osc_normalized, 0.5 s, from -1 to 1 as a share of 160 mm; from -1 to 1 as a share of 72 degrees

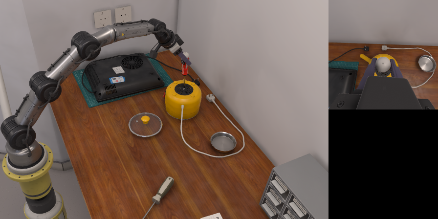R 705 137 1033, 61 3 -80, -3 -100 -7, 33. Camera 56 -957 1934, 33 65 -69, 90 -42 3

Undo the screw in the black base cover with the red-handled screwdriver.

[-0.004, 0.008, 0.001, -0.026, -0.009, 0.512, 1.00]
